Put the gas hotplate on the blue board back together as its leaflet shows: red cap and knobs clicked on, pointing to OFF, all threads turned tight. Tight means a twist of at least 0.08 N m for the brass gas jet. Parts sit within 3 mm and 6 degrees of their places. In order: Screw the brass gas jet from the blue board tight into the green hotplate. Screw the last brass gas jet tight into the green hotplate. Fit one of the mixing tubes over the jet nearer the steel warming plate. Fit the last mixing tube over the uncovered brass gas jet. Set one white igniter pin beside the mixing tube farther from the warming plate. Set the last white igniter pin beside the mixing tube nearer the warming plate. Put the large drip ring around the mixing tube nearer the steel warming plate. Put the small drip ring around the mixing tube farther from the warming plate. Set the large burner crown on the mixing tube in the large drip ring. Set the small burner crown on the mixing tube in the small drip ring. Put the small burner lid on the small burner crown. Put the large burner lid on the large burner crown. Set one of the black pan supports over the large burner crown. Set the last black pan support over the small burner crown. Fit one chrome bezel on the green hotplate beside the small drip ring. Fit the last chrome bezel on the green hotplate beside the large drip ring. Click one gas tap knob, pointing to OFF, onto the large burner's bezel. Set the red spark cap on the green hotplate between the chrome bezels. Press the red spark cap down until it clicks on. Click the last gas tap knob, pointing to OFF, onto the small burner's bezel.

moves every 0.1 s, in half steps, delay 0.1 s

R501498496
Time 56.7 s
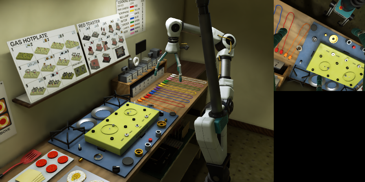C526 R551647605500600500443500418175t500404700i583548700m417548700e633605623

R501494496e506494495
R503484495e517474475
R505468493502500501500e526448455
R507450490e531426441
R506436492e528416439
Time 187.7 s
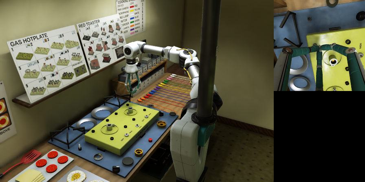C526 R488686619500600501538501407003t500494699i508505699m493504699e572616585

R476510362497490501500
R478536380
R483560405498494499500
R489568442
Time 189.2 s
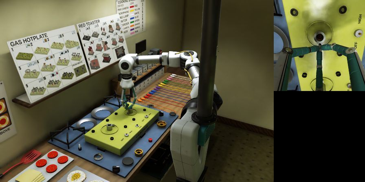C526 R483698594500600500544500410003t500494699i508505699m493504699e572619585

R498506499494500491500
R498512499496500492500
R499518497
R501522498
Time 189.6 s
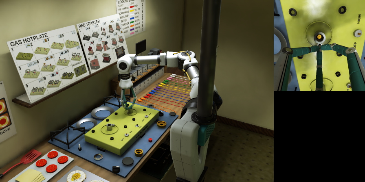C526 R483700594504600497543495410003t500494699i508505699m493504699e568619585

hold
R501510498
Ri493497497m507497497
hold
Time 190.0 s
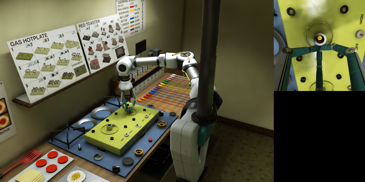C526 R483702594505600497544495410003t500494699i508505699m493504699e568620585

R501498496
hold
hold
hold
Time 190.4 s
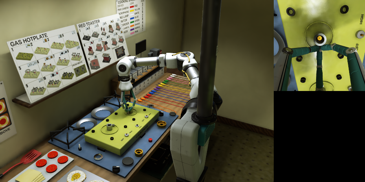C526 R483702594505600497543495410003t500494699i508505699m493504699e568620585

Rt500502499i496499499m503498499
Rt500501500i500500501m500500501
Rt500499500i501500500m499500500
Rt500498500i501501500m499501500
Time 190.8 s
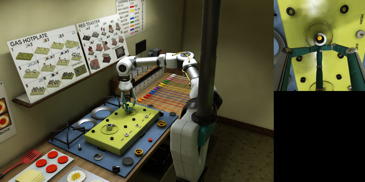C526 R483702594505600497543495410004t500494699i509506699m493504700e568620585

Rt500497500i502501499m498501499
Rt500497500i502501500m498502500
Rt500494500i503502500m497502500
Ri502501500
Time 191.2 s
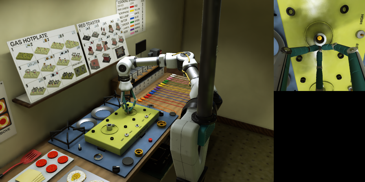C526 R483703594505600497543495410010t500490699i511507699m490506699e568620585

Ri501500500m498501500
hold
hold
hold
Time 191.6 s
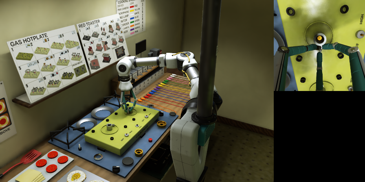C526 R483703594505600497544495410016t500486699i513507699m488507699e568620585

R494476491500498500500t500498500i501501500m498501500e492488497
R485456480500496500500
R460452453500486500500
R436464427501478503500
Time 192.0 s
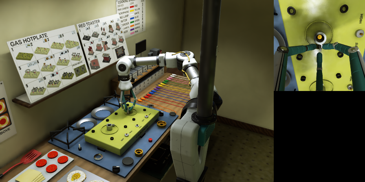C526 R482700594505600496544495410018t500484699i513508699m487508699e567619585

R417482406501470503500
R408492397501468503500
R406496394501466503500
R407496392501466503500e411490475
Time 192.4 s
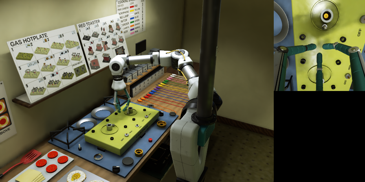C526 R471696582504600497556495417019t500484699i514508699m486508700e557616583

R407498392499466504500e408492471
R407498392499466504500
R406498394499466504500
R406498394501466503500
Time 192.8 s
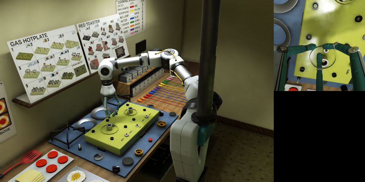C526 R455696564503600498572496430019t500484699i514508699m486508700e538614577

R406498394501468503500
R407498392501468503500
R406498394502466504500
R406498394502466504500
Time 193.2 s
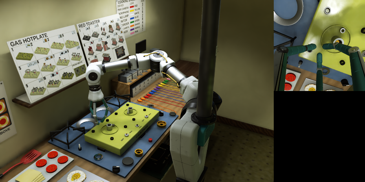C526 R442696550503600499581497442019t500484699i514508699m486508700e526614571

R406500394502466504500e403508426
R409506396501468503500e410510423
R423530410501472503500
R443558431501478503500
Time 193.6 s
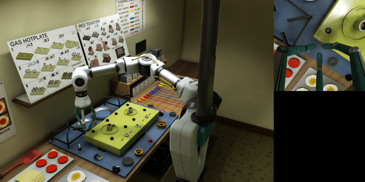C526 R425697532501600500592499460019t500484699i514508699m486508700e508616557

R465566459
R483558479
R494536491
R501518496
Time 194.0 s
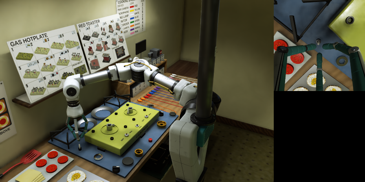C526 R419706525501600500594499467019t500484699i514508699m486508700e503621553

hold
hold
hold
hold
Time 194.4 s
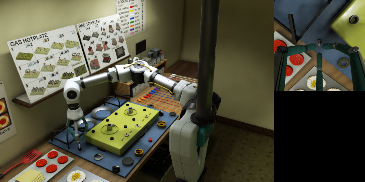C526 R419708525500600500594500467019t500484699i514508699m486508700e503622553

hold
hold
R501498498
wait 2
R500520500
R499540502
R499552502
R498548499
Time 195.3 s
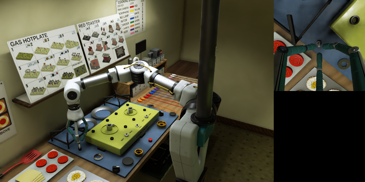C526 R419710525500600500594500467019t500484699i514508699m486508700e503623553

R499532497
hold
hold
Rt500502500i499499500m502498500
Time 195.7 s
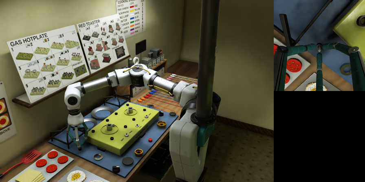C526 R419717526500600500594500467019t500484699i514508699m486508700e502627553

Rt500504500i497498500m504497500
Rt500504500m504497500
Rt500504500i497498500m504498500
Rt500504500i497498500m504498500
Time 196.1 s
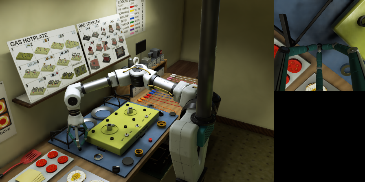C526 R419717526500600500594500467012t500488699i511507699m490506700e502627553

Rt500504500i497498500m504498500
Rt500504500i497498500m504498500
Rt500499500i501500500m501500500
Rt500503498i495497498m505497497
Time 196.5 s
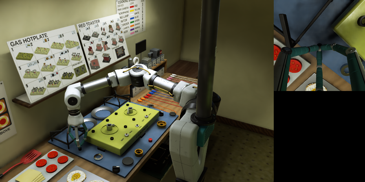C526 R419717526500600500594500467005t500492700i509505699m493504700e502627553

Rt500505498i493496497m507495496
Rm507496497
Rm506497498
hold
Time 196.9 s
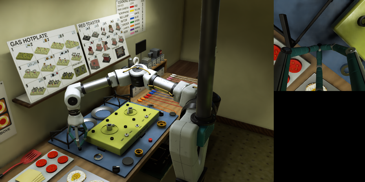C526 R419717526500600500594500467003t500492699i508505699m494503699e502627553

hold
R501470498
R503438499
R511400505500498500500
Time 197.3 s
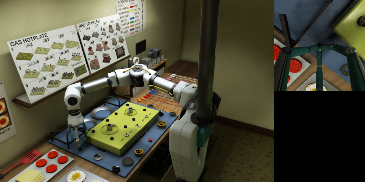C526 R419716526500600500594500467003t500492699i508505699m494503699e503625553

R524378511500496500500
R546376529500492500500
R567388547500488500500
R590418567500486500500
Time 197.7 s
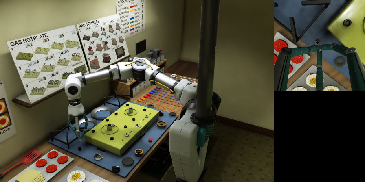C526 R421700528500600500595500468003t500492699i508505699m494503699e506618555

R605444577500482500500e600468574
R613470586501482498500e612484577
R618486589501480498500e619492575
R619494587501480498500e620500569
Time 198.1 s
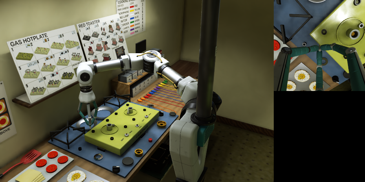C526 R438690541499600500598501478003t500492699i508505699m494503699e526611570

R618500586499480497500
R610516581499480497500
R598534570499484497500
R568548549500488500500
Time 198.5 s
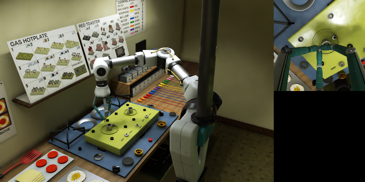C526 R456691555500600500599500488003t500492699i508505699m494503699e544613579

R541548526
R516534509
hold
hold
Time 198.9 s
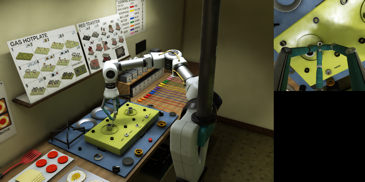C526 R463697560499600500600501492003t500492699i508505699m494503699e549616581

hold
hold
R501496498
R501492498
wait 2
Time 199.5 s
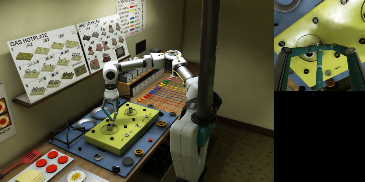C526 R463698560500600500600500492003t500492699i508505699m494503699e549616581

hold
Rm506498498
hold
hold
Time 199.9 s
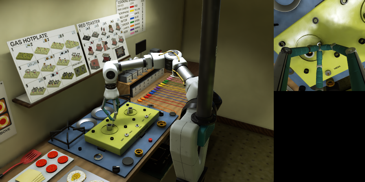C526 R463697560500600500600500492003t500492699i508505699m494504699e549616581

R501500496504500501500
R500502493511500502500
R500504493513500502500
R501504491513500502500
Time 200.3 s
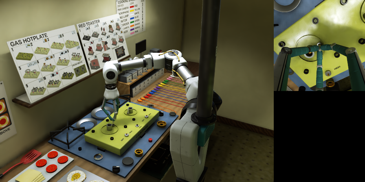C526 R463698560499600502600501492003t500492699i508505699m494504699e549616581

hold
hold
R501504496
R499510497
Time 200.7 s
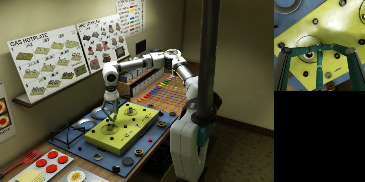C526 R463698560498600507600502492003t500492699i508505699m494504699e548615581

R499518497
R501522498
R502518497
R502510497
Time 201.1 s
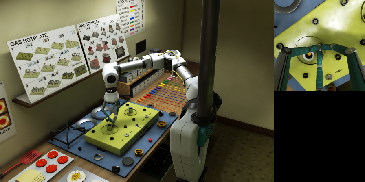C526 R463701560499600507600502492003t500492699i508505699m494504699e548616581

hold
Ri493496497m505497498
hold
hold
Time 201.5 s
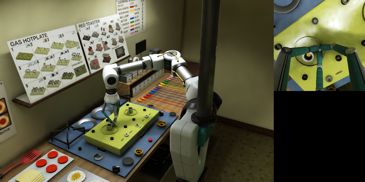C526 R463702560499600507600502492003t500492699i508505699m494504699e548617581

Rt500502499i497498499m503499499
Rt500501500i500500501m500501500
Rt500499500i501501500m499501500
Rt500498500i501501500m499501500
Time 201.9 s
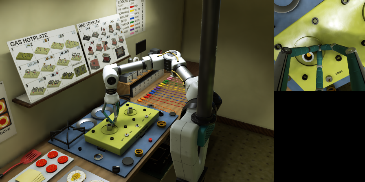C526 R463702560499600507600502492005t500492699i509505700m494505699e548617581

Rt500497500i502501499m498501500
Rt500497500i502501500m498501500
Rt500496500i502501500m496502500
Rm496501500
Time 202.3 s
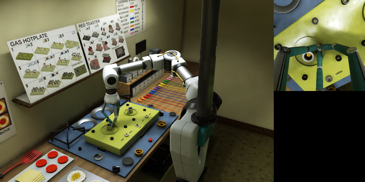C526 R463702560499600507600502492010t500489699i511506699m492506699e548617581

Rm497501500
hold
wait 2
R498472503t500494500i506503500m494503500
R494448515501504503500t500488500i511506500m490506500e508482498
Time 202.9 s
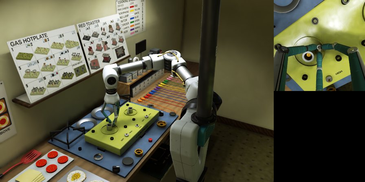C526 R463702560498600507600502492015t500486699i512507699m488507699e548617581

R482440551499512504500t500484500i514508500m486508500e514482500
R474450587500522507500e512488501
R463470618500528507500
R458486634499532509500
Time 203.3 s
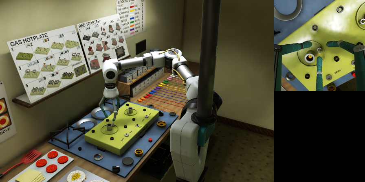C526 R461695566497600507599504487047t500470699i526515699m474515699e549614581

R456492637499532509500
R456496637499534512500
R456498637500534510500
R456506637500534510500
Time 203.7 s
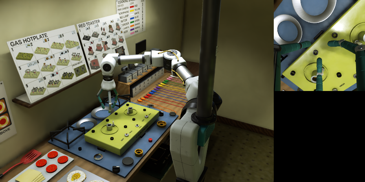C526 R453694590493600506595508468050t500469699i527516699m473516699e546617581

R459526632500530510500
R461550619500528510500
R472582593500522507500
R480600564501516506500
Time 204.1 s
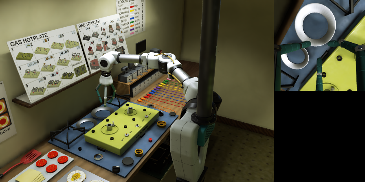C526 R446698610490599507588512453050t500469699i527516699m473516699e538623579

R491596535
R497574515
R501544503
hold
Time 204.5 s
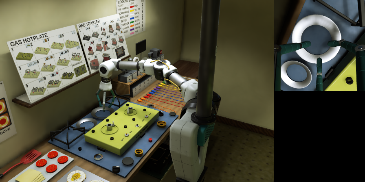C526 R444712617489599507585513449050t500469699i527516699m473516699e535630578

hold
hold
hold
R502516497
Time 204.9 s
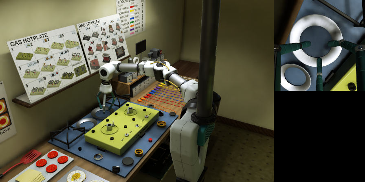C526 R444715617488599508585514449050t500469699i527516699m473516699e535631578

R502532497
R503542495
R507538490498500499500
R515524481497500498500
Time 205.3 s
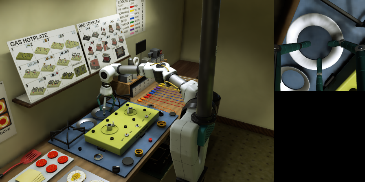C526 R444720617489599507585514449050t500469699i527516699m473516699e535634578

R525512474496500495500
R530504470496500495500e519494508
R530502470497500493500
R523502477m499503501
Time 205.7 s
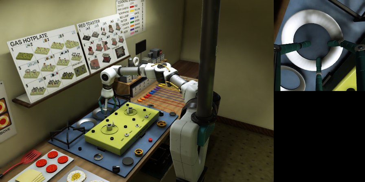C526 R448722613491599505585511448048t500469699i527514699m474513699e538633579

R513498485i500502501m498504501
R505486493i500502501m497505501
R498472499m497506502
R496462499
